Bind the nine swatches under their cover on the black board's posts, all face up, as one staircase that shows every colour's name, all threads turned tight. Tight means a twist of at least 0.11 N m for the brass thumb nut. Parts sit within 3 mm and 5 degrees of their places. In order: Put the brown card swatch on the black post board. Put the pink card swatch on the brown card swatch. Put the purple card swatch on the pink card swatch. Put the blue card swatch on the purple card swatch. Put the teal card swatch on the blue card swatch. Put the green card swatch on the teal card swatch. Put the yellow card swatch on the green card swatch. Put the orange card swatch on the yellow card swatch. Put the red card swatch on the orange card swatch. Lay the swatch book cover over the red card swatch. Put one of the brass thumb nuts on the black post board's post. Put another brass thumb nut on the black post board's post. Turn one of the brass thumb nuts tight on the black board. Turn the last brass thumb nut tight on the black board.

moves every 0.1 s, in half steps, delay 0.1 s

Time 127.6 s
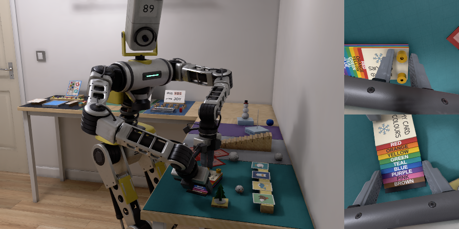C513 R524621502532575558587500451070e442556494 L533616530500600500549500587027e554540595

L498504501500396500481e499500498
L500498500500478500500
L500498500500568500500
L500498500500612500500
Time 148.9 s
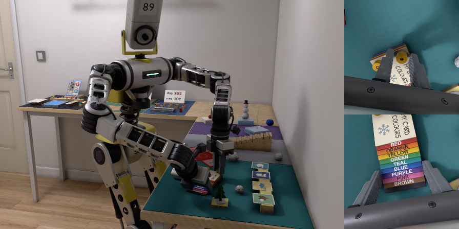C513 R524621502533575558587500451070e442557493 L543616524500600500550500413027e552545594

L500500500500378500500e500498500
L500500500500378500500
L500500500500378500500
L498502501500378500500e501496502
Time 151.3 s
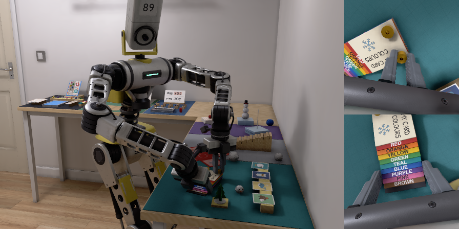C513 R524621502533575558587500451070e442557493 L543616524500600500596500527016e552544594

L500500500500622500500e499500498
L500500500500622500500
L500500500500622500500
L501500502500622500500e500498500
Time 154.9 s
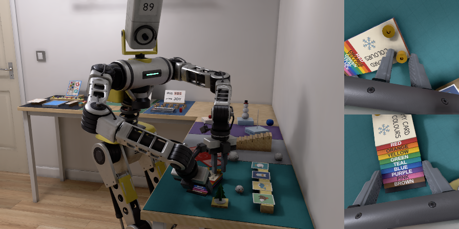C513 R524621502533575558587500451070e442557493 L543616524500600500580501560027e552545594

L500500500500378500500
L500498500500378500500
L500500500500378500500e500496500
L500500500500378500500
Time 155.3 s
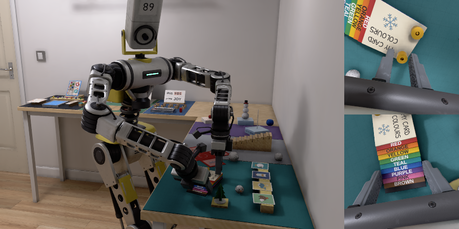C513 R524621502533575558587500451070e442557493 L543616524500600500514500599027e552544594

L499500498500380500500
L500500500500396500481e499496498
L500500500500478500500
L500498500498566501500
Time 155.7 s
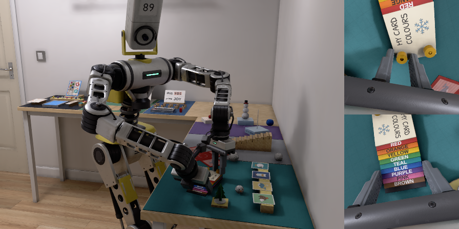C513 R524621502533575558587500451070e442557493 L543616524501600500446500584027e552543593

L500500500500612500500e501500502
L500502500500622500500
L499500498500622500500
L500502500500622500500e500502500
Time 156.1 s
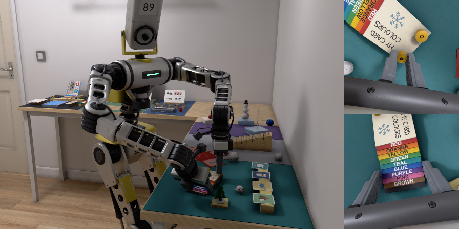C513 R524621502533575558587500451070e442557493 L543616524500600500528500596016e552544594

L500502500500622500500
L500502500500622500500
L500502500500622500500e498500496
L500502500500622500500
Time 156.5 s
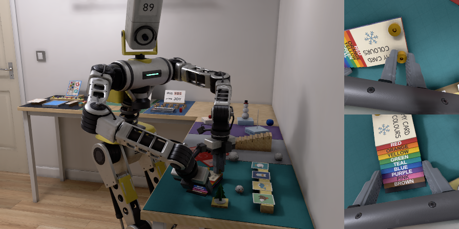C513 R524621502533575558587500451070e441557493 L543616524500600500593500537016e552544594

L500502500500622500500
L500502500500622500500
L500502500500622500500e498498501
L500502500500622500500
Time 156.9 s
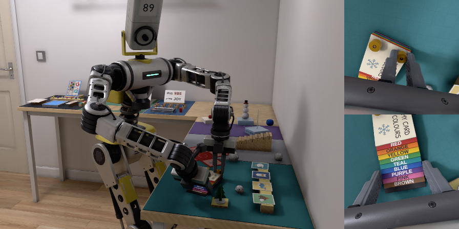C513 R524621502533575558587500451070e442557493 L543616524500600500587500451016e552545594

L500502500500622500500
L500502500500622500500e500500500
L500502500500622500500
L500502500500622500500
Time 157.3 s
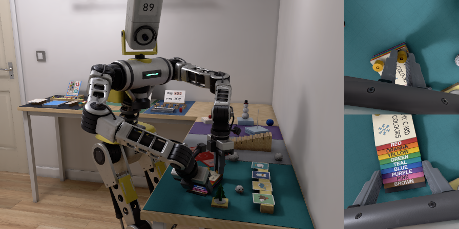C513 R524621502533575558587500451070e441557493 L543616524500600500516500401016e552545594

L500502500500622500500e499500498
L500502500500622500500
L500502500500622500500
L500502500500622500500e500500500
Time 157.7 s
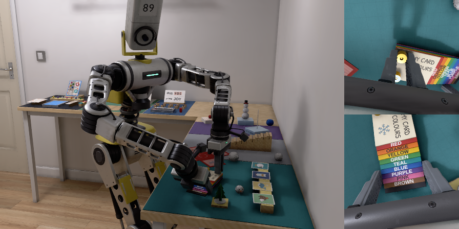C513 R524621502533575558587500451070e441557493 L543616524500600500441500419016e552545594

L500502500500622500500
L500502500500614500500
L500502500498574501500
hold
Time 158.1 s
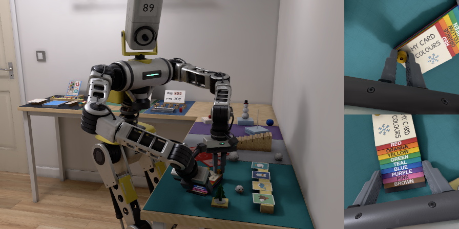C513 R524621502533575558587500451070e441557493 L543616524500600500400500492016e552545594

L500502500500504500500
hold
L500502500500492500511
L500502500500450500500e499494498
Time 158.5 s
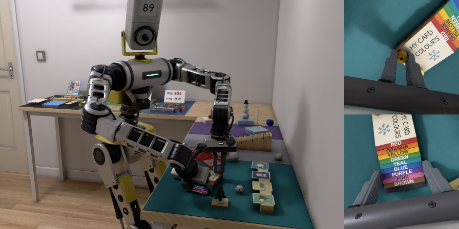C513 R524621502533575558587500451070e441557493 L543616524500600500400500494016e552546594

L500502500500404500500
L500498500500382500500
L500500500500380500500e498498496
L500500500500378500500
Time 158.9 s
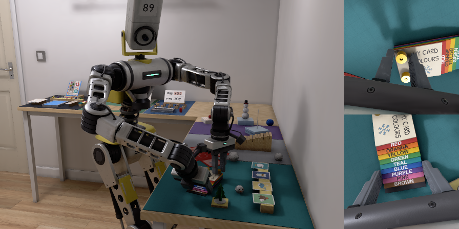C513 R524621502533575558587500451070e441557493 L543617524500600500435500424027e552545594

L500498500500378500500
L500498500500378500500e498498496
L500500500500378500500
L500500500500378500500
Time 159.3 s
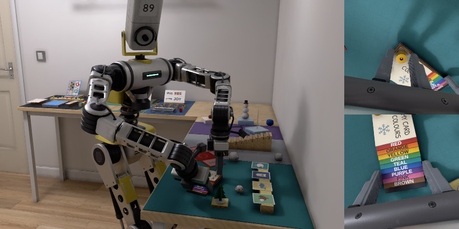C513 R524621502533575558587500451070e441557493 L543616524500600500507500400027e552545594

L500500500500378500500e499498503
L500500500500378500500
L500500500500378500500e499496498
L500502500501378502500
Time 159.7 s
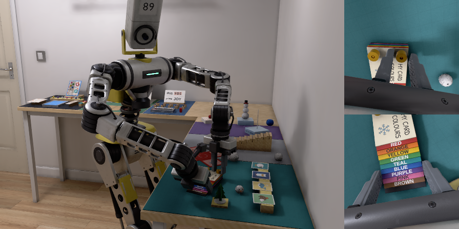C513 R524621502533575558587500451070e442556493 L543616524500600500583500444027e552545594

L500498500500378500500
L500500500500378500500e500496500
L500500500500378500500
L500500500500378500500
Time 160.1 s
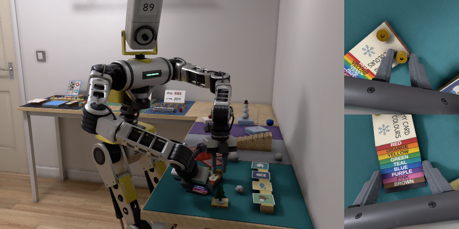C513 R524621502533575558587500451070e442557493 L543616524500600500592500540027e552544594

L500500500500378500500e502496504
L500500500500378500500
L499498498498378501500
L500500500498378501500e503496503
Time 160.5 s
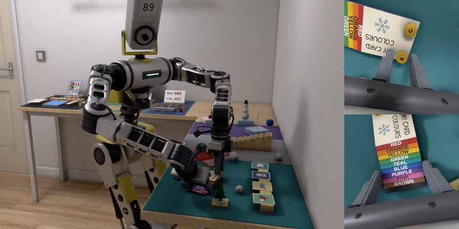C513 R524621502533575558587500451070e442557493 L543616524500600500526500597027e552544594

L500500500500378500500
L500500500500378500500
L500500500500394500481e500496500
L500500500500478500500
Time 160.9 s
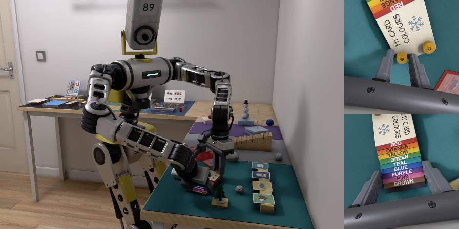C513 R524621502533575558587500451070e442557493 L543616524500600500444501583017e552544594

L499500498500568500500
L500500500500612500500
L500500500500622500500e500498500
L500500500500622500500
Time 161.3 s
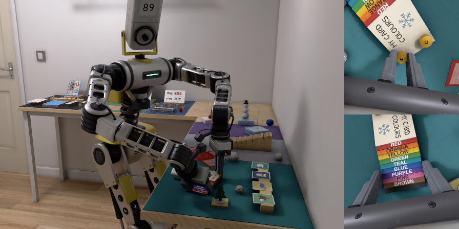C513 R524621502533575558587500451070e441557493 L543616524500600500506500600017e552544594

L500500500500622500500
L500500500500622500500e499500498
L500500500500622500500
L500500500500622500500
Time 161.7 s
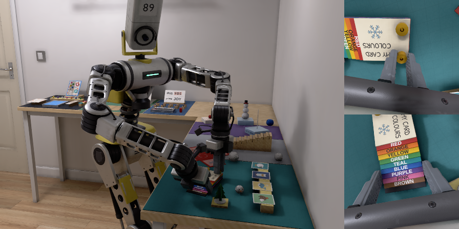C513 R524621502533575558587500451070e441557493 L543616524500600500575500566017e552544594

L500500500500622500500
L500500500500622500500e498498501
L500500500500622500500
L500500500500622500500
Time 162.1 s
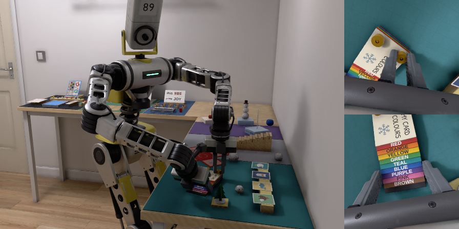C513 R524621502533575558587500451070e442556493 L543616524500600500596500472017e552545594

L500500500500622500500e499500498
L500500500500624500500
L500500500500624500500
L500500500500622500500e499498498
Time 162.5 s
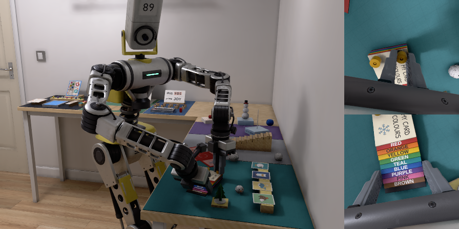C513 R524621502533575558587500451070e442557493 L543617524500600500537501407017e552545594

L500500500500622500500
L500500500500622500500
L500500500500622500500e500498500
L500500500500622500500
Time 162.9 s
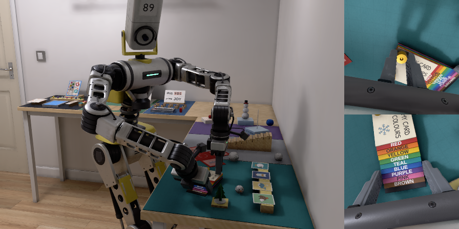C513 R524621502533575558587500451070e441557493 L543617524500600501450501413017e552545594

L500500500500622500500
L500500500500622500500e502500504
L500500500500614500500
L500500500500572500500
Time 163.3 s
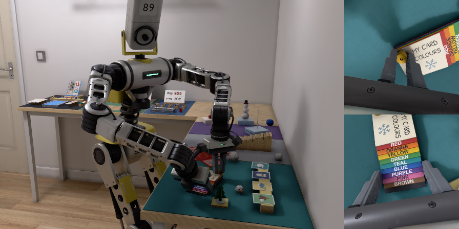C513 R524621502533575558587500451070e442557493 L543617524501600500404501473017e552545594

hold
L500500500500504500500
hold
hold
L500500500500450500510
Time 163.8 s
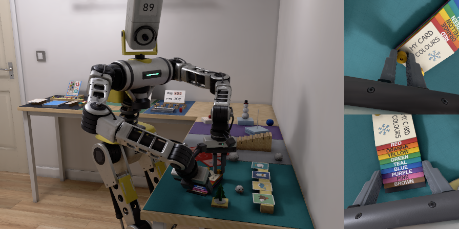C513 R524621502533575558587500451070e442557493 L543617524501600500400501494017e552545594

L500500500500400500500e499494498
L500500500500380500500
L499498498500378500500
L500500500500378500500
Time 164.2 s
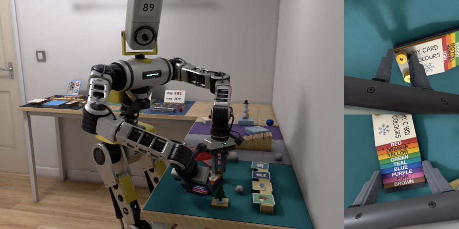C513 R524621502533575558587500451070e442557493 L543617524500600500419500441027e552545594

L500500500500378500500e500496500
L500500500500378500500
L500498500500378500500
L500500500500378500500e500498500
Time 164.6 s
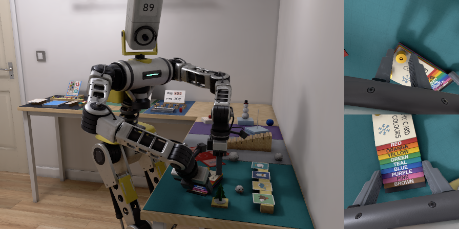C513 R524621502533575558587500451070e442557493 L543616524500600500507500400027e552545594

L500500500500378500500
L500500500500378500500
L501500502500378500500e501496497
L500500500500378500500
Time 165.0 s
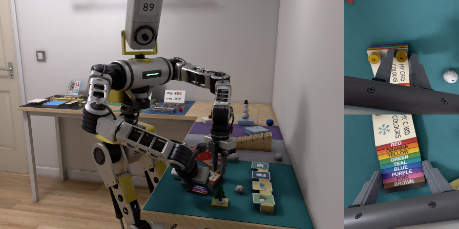C513 R524621502533575558587500451070e442557493 L543616524500600500583500444027e552545594

L499498498500378500500
L498498501501378502500e501498502
L500500500501378502500
L500500500500378500500
